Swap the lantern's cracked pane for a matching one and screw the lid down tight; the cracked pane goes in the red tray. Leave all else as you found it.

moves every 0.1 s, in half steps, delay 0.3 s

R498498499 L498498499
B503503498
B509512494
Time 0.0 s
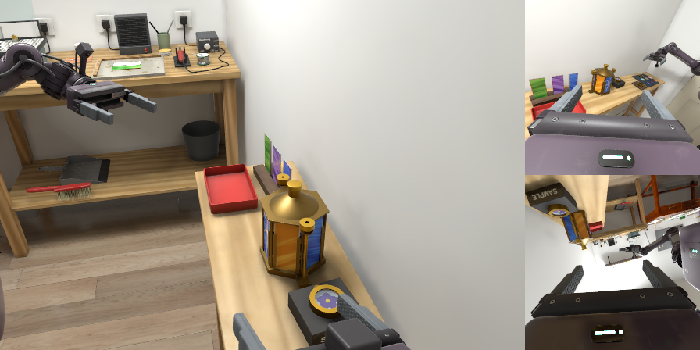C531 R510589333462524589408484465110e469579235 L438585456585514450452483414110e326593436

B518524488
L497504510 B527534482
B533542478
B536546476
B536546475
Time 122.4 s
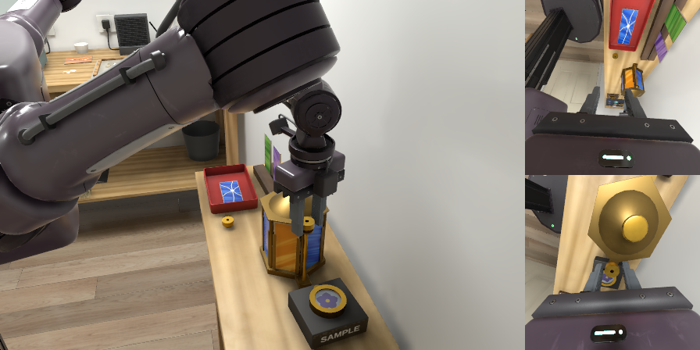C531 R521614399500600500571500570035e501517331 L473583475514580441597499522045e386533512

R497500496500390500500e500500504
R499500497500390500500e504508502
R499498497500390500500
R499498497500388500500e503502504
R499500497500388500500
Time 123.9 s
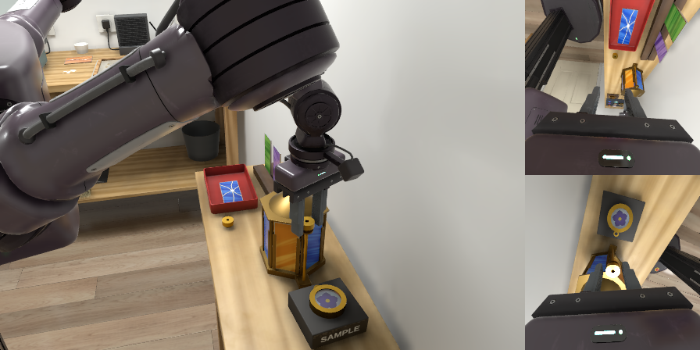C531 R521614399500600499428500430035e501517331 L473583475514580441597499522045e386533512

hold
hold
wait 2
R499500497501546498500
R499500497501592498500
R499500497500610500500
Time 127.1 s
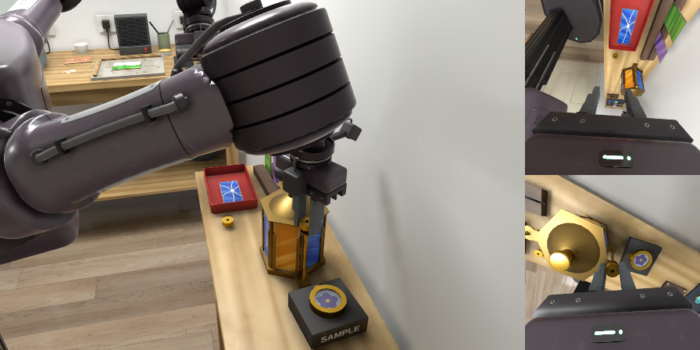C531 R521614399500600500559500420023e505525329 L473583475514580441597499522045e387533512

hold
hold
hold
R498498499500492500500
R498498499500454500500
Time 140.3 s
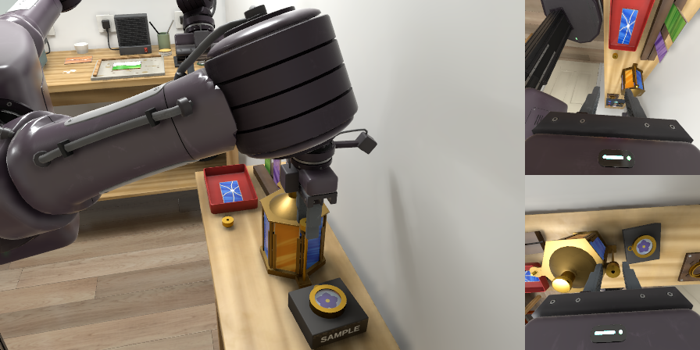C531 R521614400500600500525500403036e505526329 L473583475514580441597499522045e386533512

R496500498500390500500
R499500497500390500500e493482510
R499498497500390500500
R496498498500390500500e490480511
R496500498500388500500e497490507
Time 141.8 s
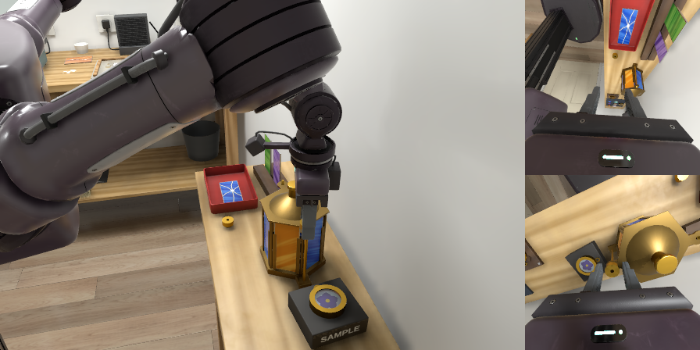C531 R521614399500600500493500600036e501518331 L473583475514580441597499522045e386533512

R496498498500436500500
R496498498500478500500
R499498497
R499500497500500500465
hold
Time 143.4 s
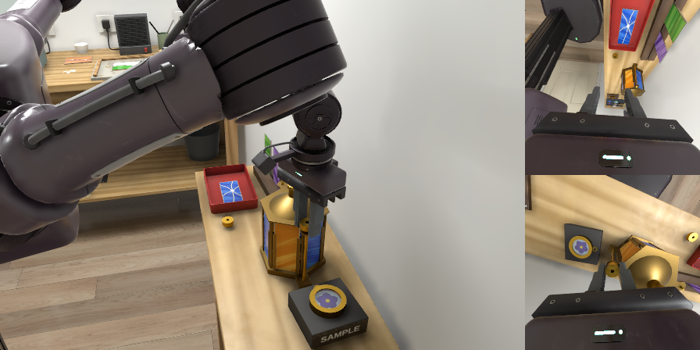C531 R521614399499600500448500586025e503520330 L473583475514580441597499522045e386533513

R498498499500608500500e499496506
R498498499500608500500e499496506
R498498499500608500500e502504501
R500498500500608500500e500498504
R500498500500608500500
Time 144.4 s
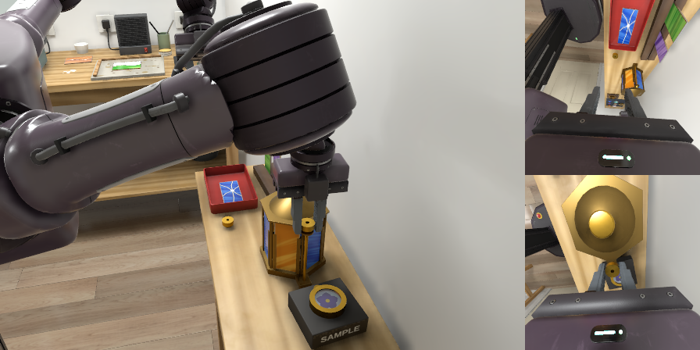C531 R521614399500600500600500507025e505525329 L473583475514580441597499522045e386533512

R500498500500608500500
R500498500501602498518e506512501
R500498500501564498500
R500498500500524500500
hold
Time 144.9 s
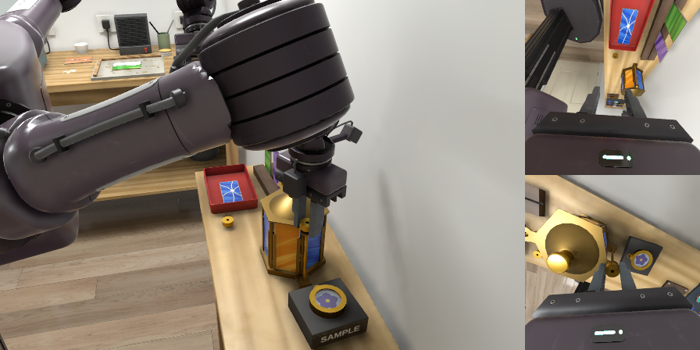C531 R521614399500600500558500419025e505525329 L473583475514580441597499522045e387533512

hold
hold
hold
hold
hold
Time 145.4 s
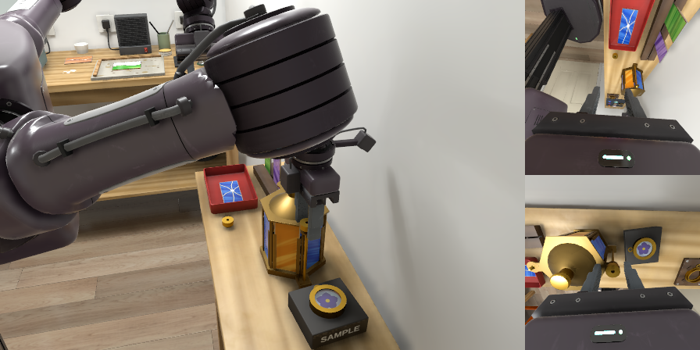C531 R521614400500600500532500405042e505526329 L473583475514580441597499522045e387533512

R499478497
R496452498500498500503e485466504
R494426499501490498500e469438505
R485418504501480498500e467440509
R460450519500474500500e483466516
R433496532499470502500e498490528
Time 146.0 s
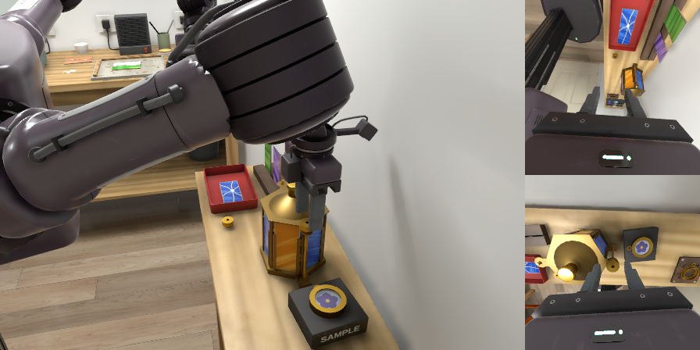C531 R521607400500600500534500406043e504522329 L473583475514580441597500522045e386533512

R421526540499470502500e506502538
R419538539500474500500e508506544
R420542542500474500500
R421544544500474500500
R433546552502474501500
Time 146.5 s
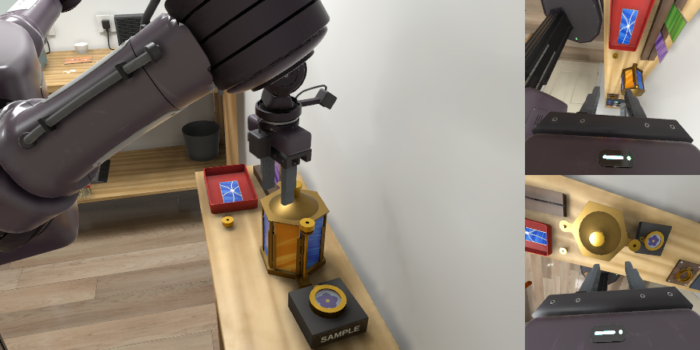C531 R506602407500600500557500418045e499514333 L473583475514580441597500522045e387533512

R444550562502474501500
R458552569502474501500
R469550574500474500500
R480548570500476500500
R485546564502478501500
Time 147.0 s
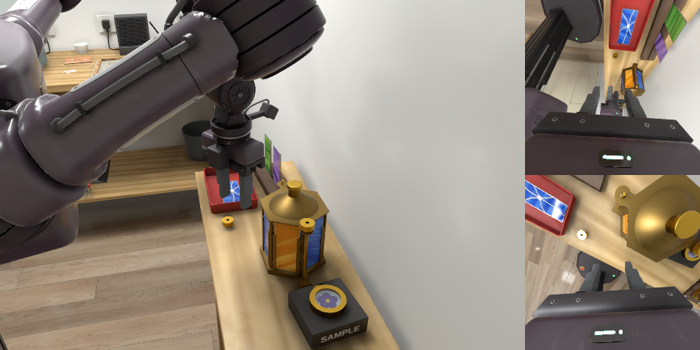C531 R488616422500600500575500434045e501518351 L473583475514580441597499522045e387533512

R489544550503480499500
R493540539503484499500
R496536527502486501500
R497532516500488500500
R498524508501492498500
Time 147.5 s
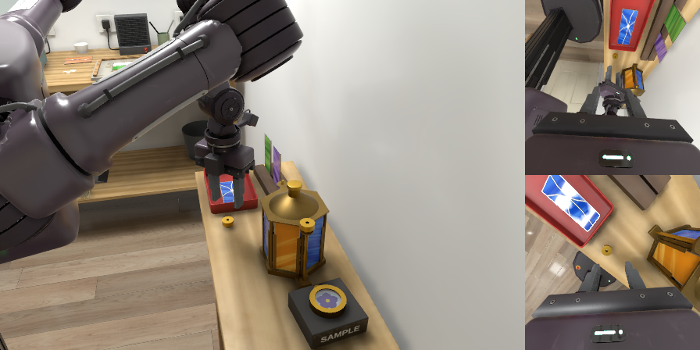C531 R483629440500600500588500452045e498526372 L473583475514580441597499522045e387533512

R497514501e495504511
R499506497
hold
hold
hold
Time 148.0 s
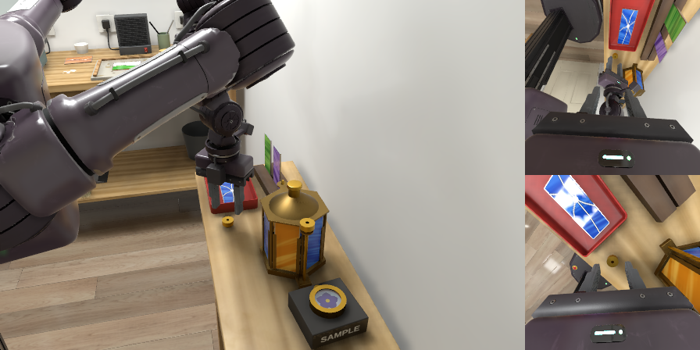C531 R483636444500600500591500458045e497530379 L473583475514580441597499522045e387533512

R500514496
R498528495
R498536495
R500536496
R499528497
R497516496500500500460
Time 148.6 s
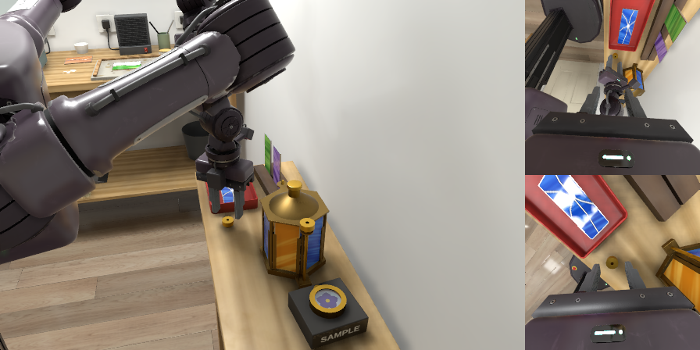C531 R482639443500600500591500458045e497532379 L473583475514580441597499522045e387533512

R499506497500500500460
R499502497500502500460
hold
R499498497502500501470
hold
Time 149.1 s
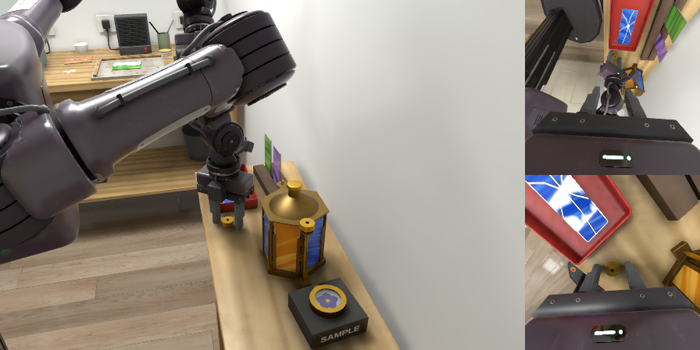C531 R482646443500600500591500458045e497536381 L473583475514580441597499522045e387533512

R499498497500500500500
hold
hold
hold
hold
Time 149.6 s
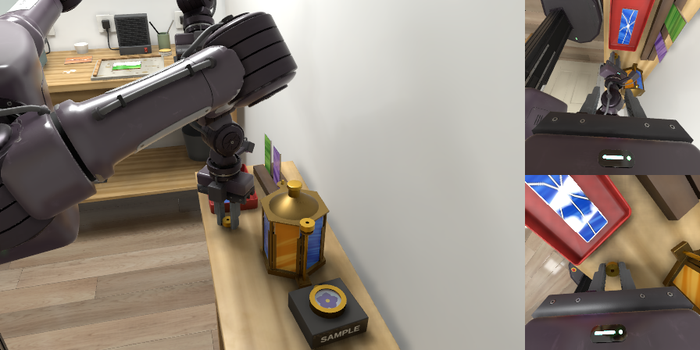C531 R482646443500600500591500458023e498537381 L473583475514580441597499522045e387533512

R504476495500494500500
R510450494500490500500e494462488
R514424493500486500500
R517408493500480500500
R522402491500478500500
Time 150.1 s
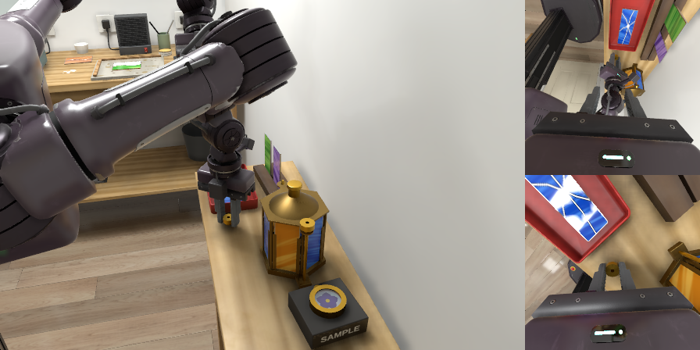C531 R483643443500600500592500460023e498535380 L473583475514580441597499522045e387533512

R528404489500478500500
R543412485500476500500e485448471
R560424482500476500500e484454473
R575440478500478500500e489468477
R583458475500478500500e493480481
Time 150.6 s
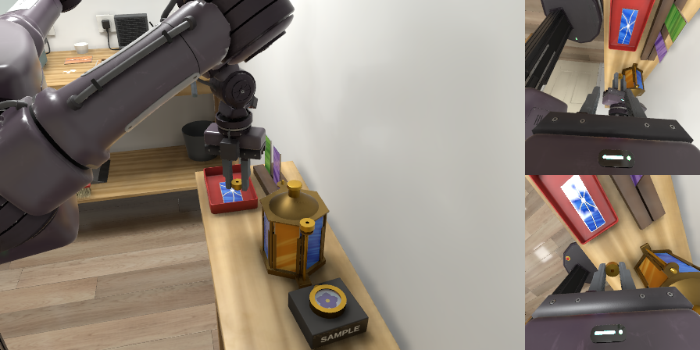C531 R490618441500600500598500478023e496520372 L473583475514580441597499522045e387533512

R573472477500482500500
R555482482500480500500
R529492490500446500500
R507498495499410497500
R497498496501394498500
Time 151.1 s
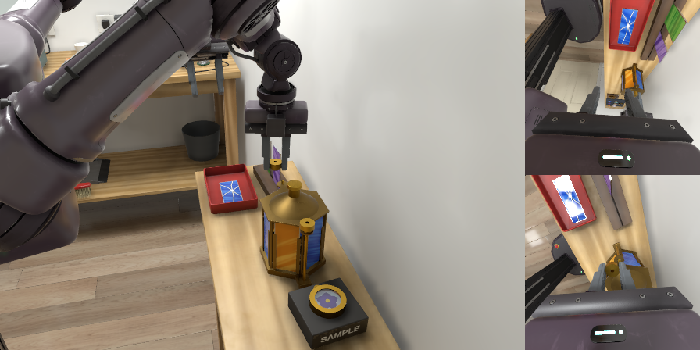C531 R510606436499600500600501498023e493512364 L473583475514580441597500522045e387533512

R497498496500390500500e489492510
R499498497500390500500e496500509
R502500496500390500500e499504506
R499498497500390500500e500504504
R499498497500390500500e499502506
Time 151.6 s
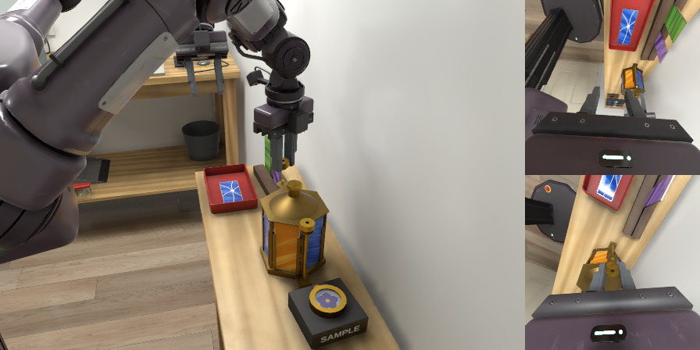C531 R512605436500600500565501576023e490508365 L473583475514580441597499522045e386533512

R497498496500390500500e499500506
R497498496500390500500e500502504
R499498497500388500500e500504504
R499500497502388501500e500502504
R499500497502390501500e498500504
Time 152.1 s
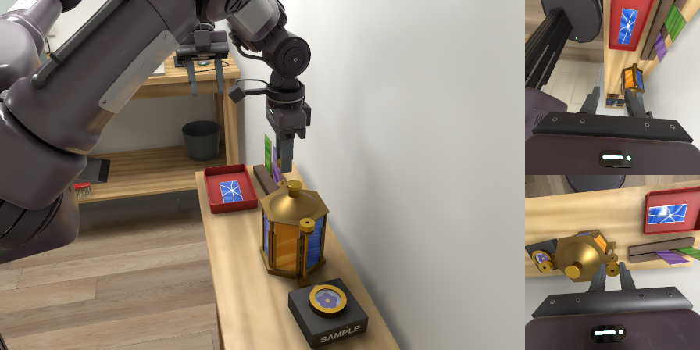C531 R512605436500600499468501595023e490508365 L473583475514580441597499522045e386533512

R499498497500390500500e500504504
R499498497500390500500e502504505
R499498497500390500500e499502506
R499498497500390500500e497502505
R499498497500388500500e500504504
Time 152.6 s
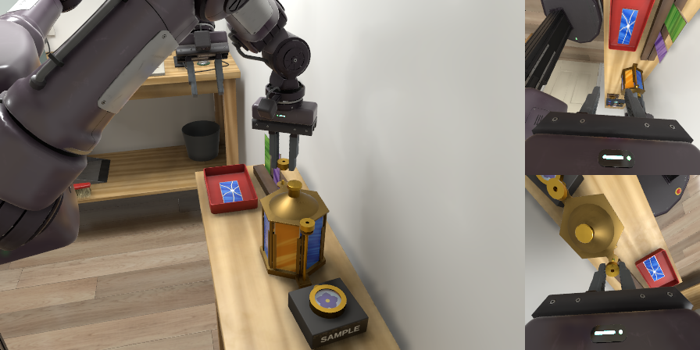C531 R512605436500600500402500519023e489507365 L473583475514580441597499522045e387533512

R499498497500388500500e502502505
R498498495500390500500e500500504
R498500495500390500500e497500505
R499498497500390500500
R499498497500390500500
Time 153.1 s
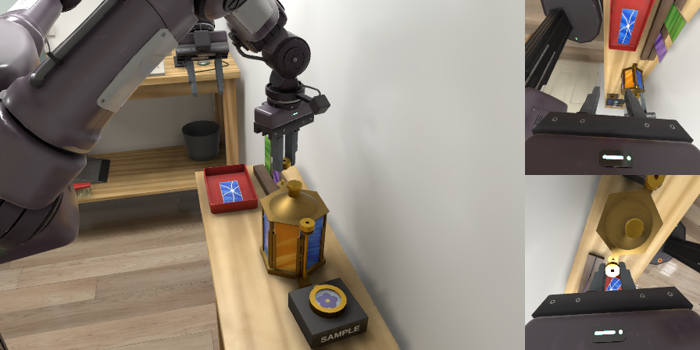C531 R512605436500600500435500424023e489507365 L473583475514580441597499522045e386533512

R496498498500396500500
R497498496500436500500
R499498497500478500500
hold
hold
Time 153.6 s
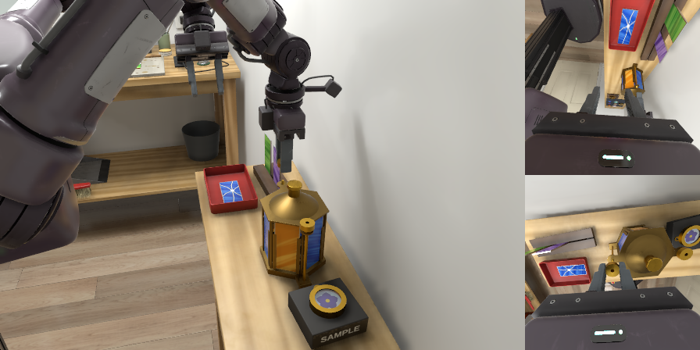C531 R512605436500600500526500404023e485503367 L473583475514580441597499522045e386533512

R497510496
R495522496
R495526496
R497522496
R499518497
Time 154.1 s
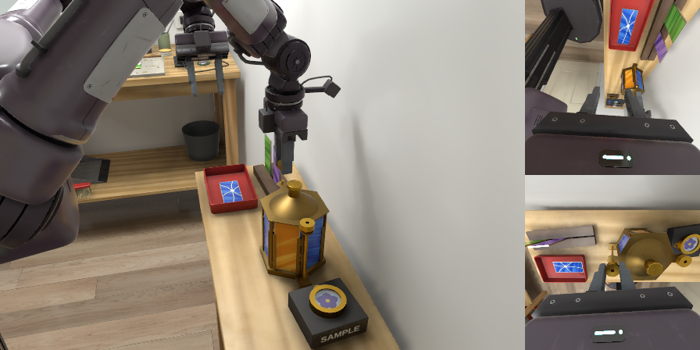C531 R512607436500600500530500405023e484503367 L473583475514580441597499522045e387533512

R500514496
R500510496
R499508497
R499504497
hold
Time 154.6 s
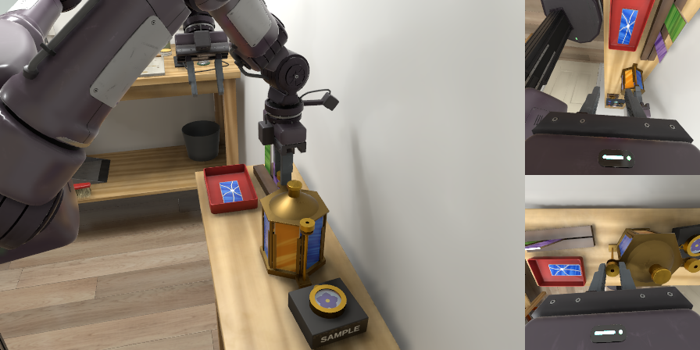C531 R512612436500600500530500405023e486506369 L473583475514580441597499522045e386533512

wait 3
R498500495
hold
hold
R498500495500544500500
R500500496500590500500
R500500496500608500500
R499500497501610498500
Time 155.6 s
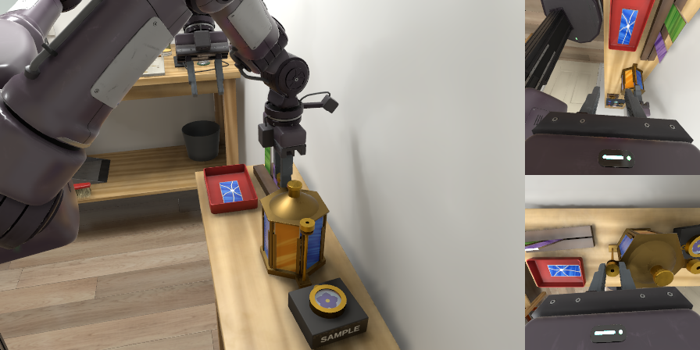C531 R512613436500600500526500403023e487506369 L473583475514580441597499522045e387533512

R499500497501612498500
R499500497500610500500
R500500496502610501500
R500500496501610498500e519526498
R502500496500608500500
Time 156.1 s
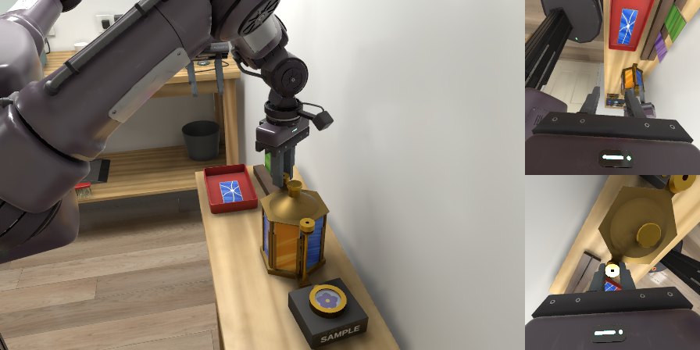C531 R512613436500600500432500427023e493513366 L473583475514580441597499522045e386533512

R502500496500608500500
R502500496501610498500
R502500496501610498500
R503500495500608500500e505516503
R503500495501608498500e500506504
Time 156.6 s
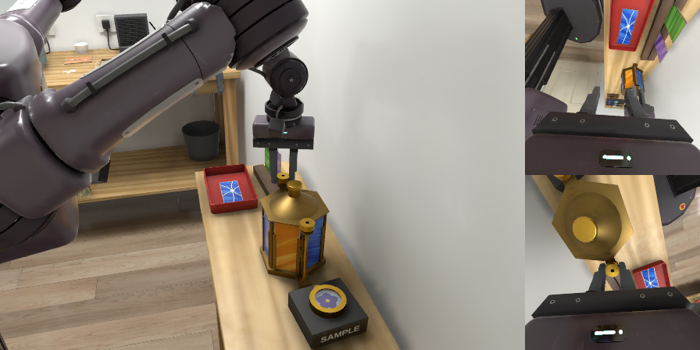C531 R512613436500600500402500520023e499520365 L473583475514580441597499522045e386533512

R503500495501610498500e497498505
R501500494500610500500e499500506
R501500494500608500500e499502506
R501500494500608500500e502506505
R501500494500610500500e500504504
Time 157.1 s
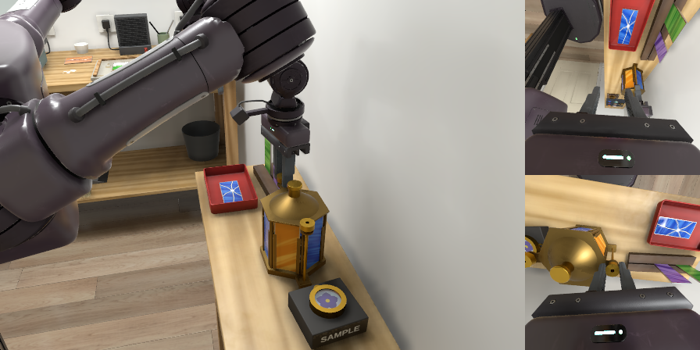C531 R512613436500600500467500595023e501523364 L473583475514580441597499522045e387533512

R501500494500610500500e498500504
R499500493500608500500e500504504
R499500493500608500500e499502506
R499500493500608500500e499502506
R499500493500610500500e499502506
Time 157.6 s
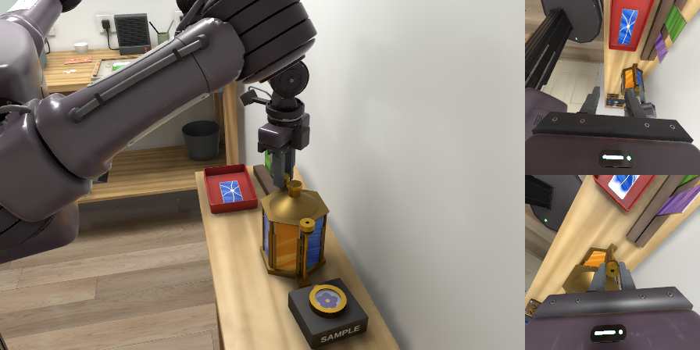C531 R512613436499600500564500577023e501523363 L473583475514580441597499522045e387533512

R499500493500610500500e502506505
R499500493500608500500e499502506
R499500493500608500500e497498507
R498500495500608500500e500504504
R498500495500610500500
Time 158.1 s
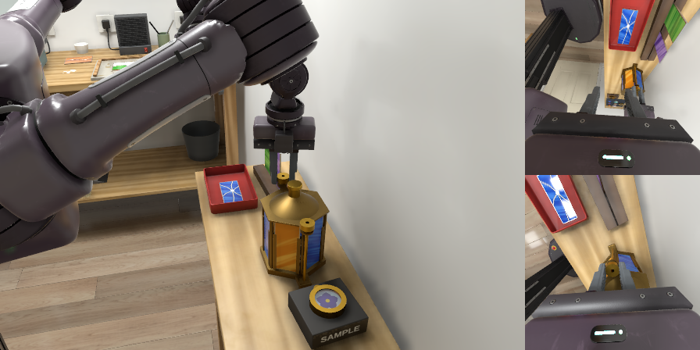C531 R512613436500600500599501485023e501524363 L473583475514580441597499522045e387533512

R498500495500602500512
R498500495500562500500
R498500495500522500500
hold
hold
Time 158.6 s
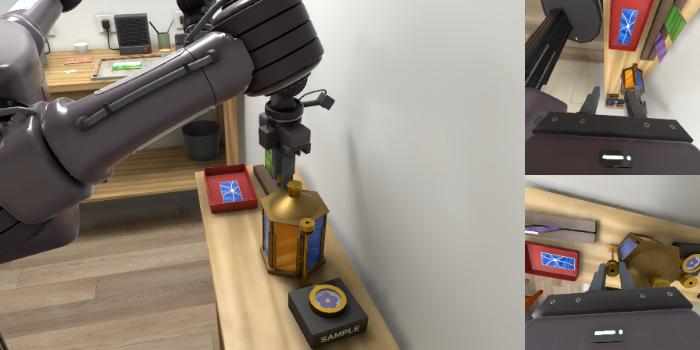C531 R512613436500600501544501410023e503526362 L473583475514580441597499522045e387533512

hold
R498500499500492500500e494494508
R498500499500454500500e491486509
R499498497500412500500
R500496496500392500500
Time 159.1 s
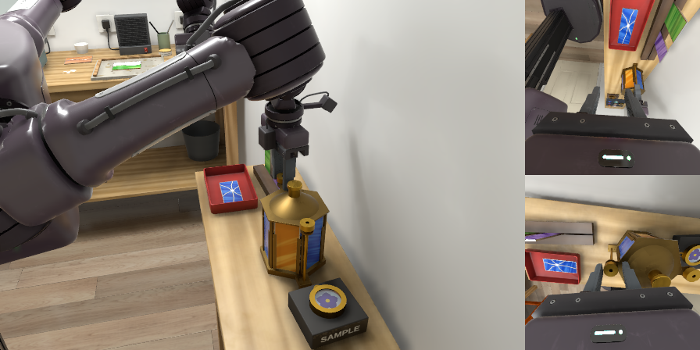C531 R512614435500600500541500409035e503527362 L473583475514580441597499522045e387533512

R500498496500390500500e482474509
R500498496500390500500
R500498496500390500500
R499500497500388500500e481474513
R499500497500388500500
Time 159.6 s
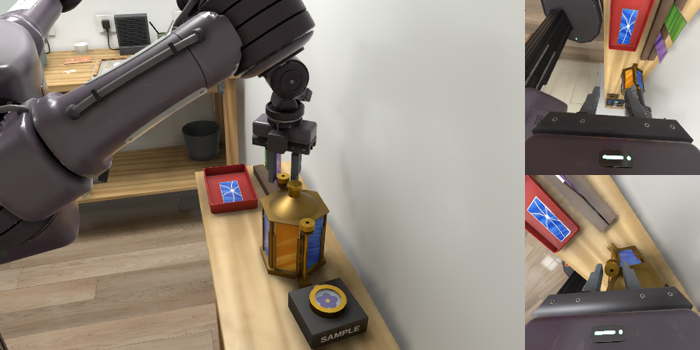C531 R512614435500600500596500471035e500522363 L473583475514580441597500522045e386533512

R501498498500390500500
R499498497500390500500
R499498497500390500500e489492508
R501498498502390501500e497502505
R501500498502390501500e502506505
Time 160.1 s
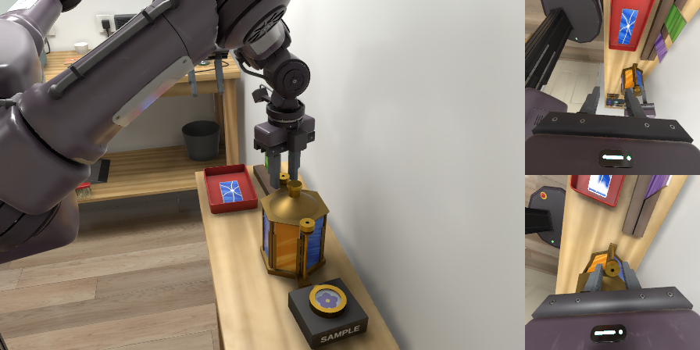C531 R512614435499600499573501569035e495514366 L473583475514580441597499522045e386533512

R501498498500390500500e497500507
R498498499500390500500e496500509
R496498498500390500500e499502506
R496498498501388498500e503504504
R499500497500390500500e500502504
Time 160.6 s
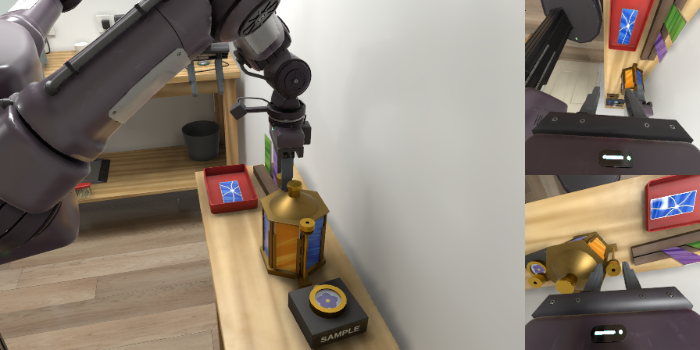C531 R512614435500600499477501597035e493513367 L473583475514580441597499522045e387533512

R499500497500390500500e497502505
R498498499500388500500e501504503
R496498498500390500500e504506502
R497498496500390500500e501502503
R498500495500390500500e498500504
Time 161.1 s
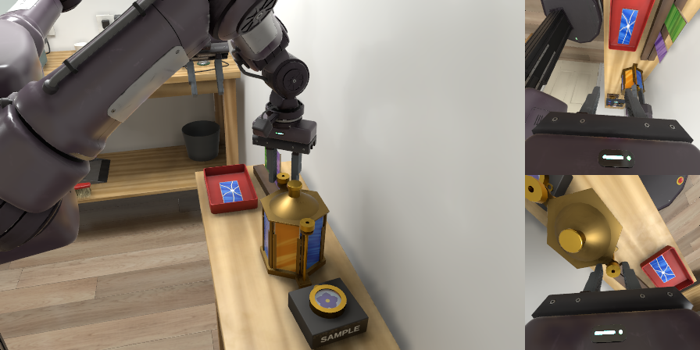C531 R512614436501600499404501529035e493512367 L473583475514580441597499522045e386533512

R499498497500390500500e501504503
R497498496500390500500
R497498496499396502465e497500505
R497498496500434500500
R499500497500476500500
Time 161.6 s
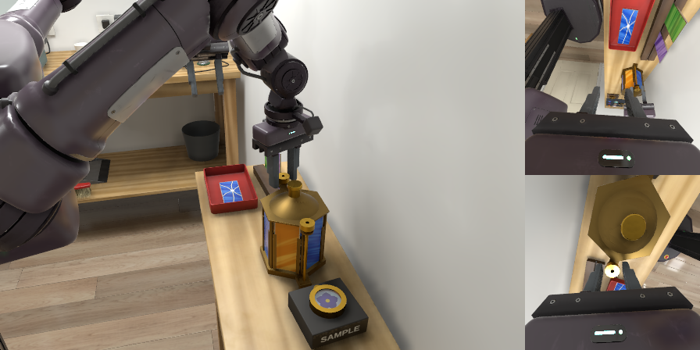C531 R512614436501600500427501432035e493512366 L473583475514580441597499522045e386533512

hold
R498500495500500500500
hold
hold
hold
hold
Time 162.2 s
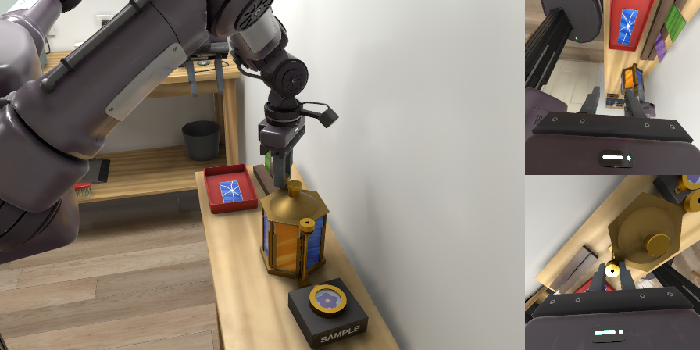C531 R512614436500600500460501408023e492512366 L473583475514580441597499522045e386533512

R499500497500546500500
R499500497500594500500
R499500497500610500500
R500500496500610500500
R500500496502610501500
R502500496500612500500
R502500496500612500500
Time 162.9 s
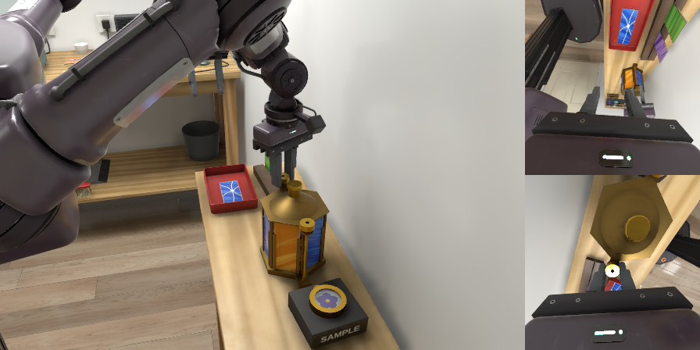C531 R512614436500600500418500443023e496516366 L473583475514580441597499522045e386533512

R502500496501610498500
R502500496501610498500e505510504
R502500496501612498500e500502504
R503500495501610498500e497500505
R503500495500610500500e498500504
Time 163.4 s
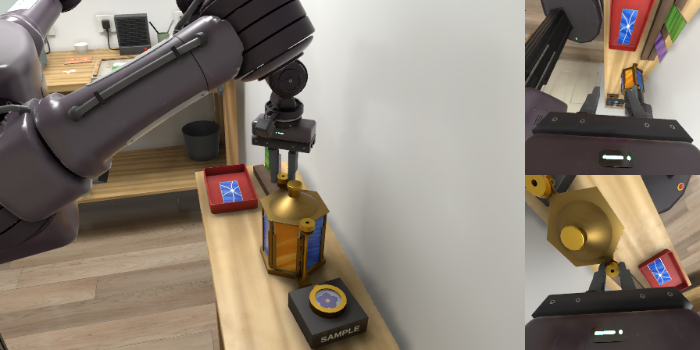C531 R512614436500600499409500543023e501524364 L473583475514580441597499522045e386533512

R503500495500612500500e500504504
R501500494501612498500e498500504
R501500494501610498500e498500504
R501500494500610500500e500502504
R501500494500610500500e503506504
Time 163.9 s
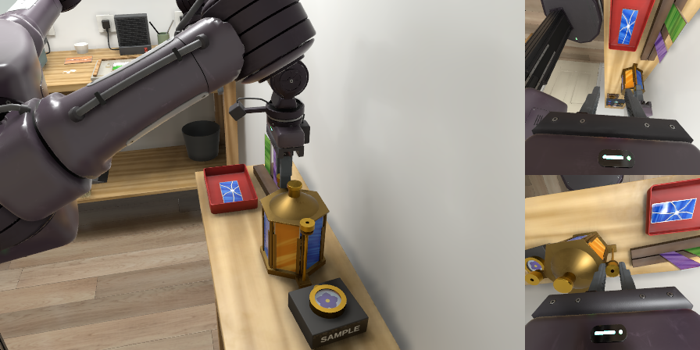C531 R512614436499600500492500600023e501524364 L473583475514580441597499522045e387533512

R501500494500610500500e501504503
R501500494500612500500e498502504
R499500493498612499500e500504504
R499500493498610499500e499502506
R499500493500610500500e500502504
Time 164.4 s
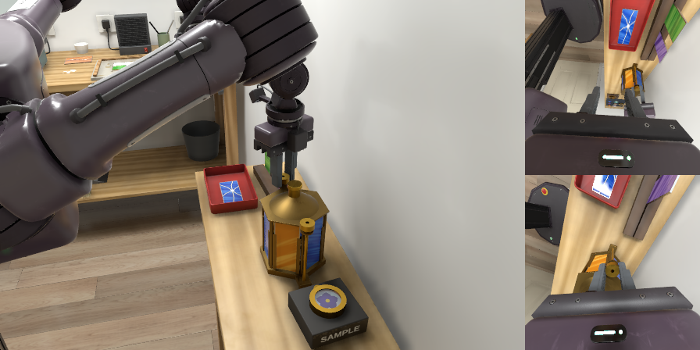C531 R512614436499600500582501557023e501524363 L473583475514580441597499522045e387533512

R499500493500612500500e497500505
R499500493500612500500
R498500495500610500500e509520504
R498500495500602500512e501506507
R498500495500564500500
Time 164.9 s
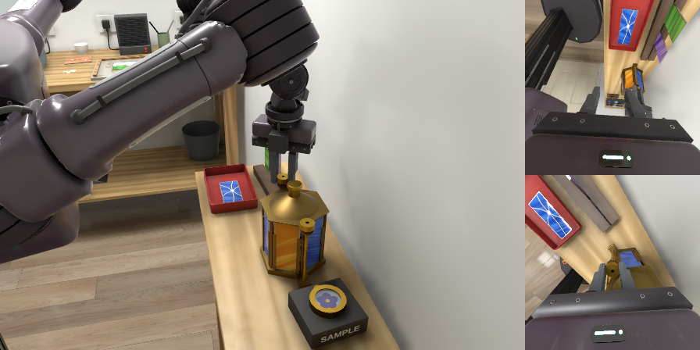C531 R512614436500600501590501457023e501524363 L473583475514580441597499522045e387533512

R498500495500524500500
hold
hold
hold
R499498497500490500500
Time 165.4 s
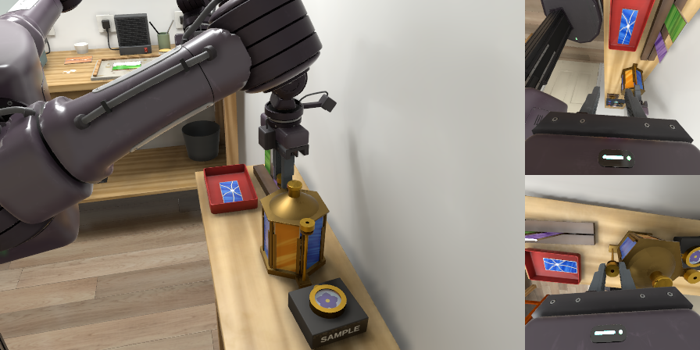C531 R512614436500600501541501409023e502526363 L473583475514580441597499522045e386533512

R499498497500452500500e491486509
R499498497500412500500
R497498496500394500500
R497500496500390500500e481474511
R500498496500388500500
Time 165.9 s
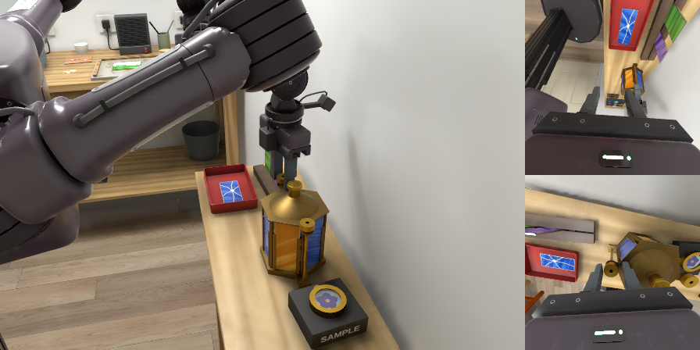C531 R512614435500600500554500416035e502524363 L473583475514580441597499522045e386533512

R502498496500390500500
R501498498500390500500e480476515
R499498497500390500500
R499498497500390500500
R499500497500390500500e491494509
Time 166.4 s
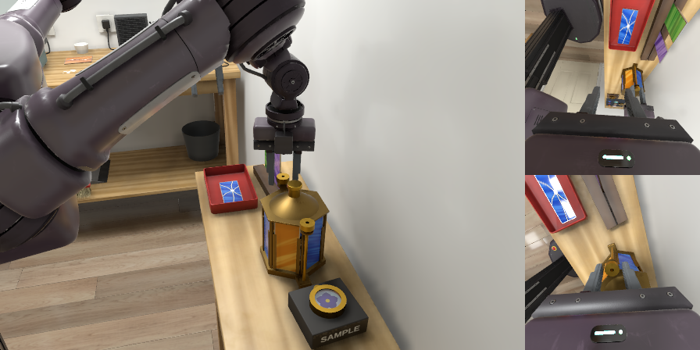C531 R512614435500600500600500504035e497517364 L473583475514580441597499522045e386533512

R501498498500390500500e497502505
R501498498500390500500e500506504
R501498498500390500500e500506504
R498500499500390500500e499502506
R498500499500388500500e499500506
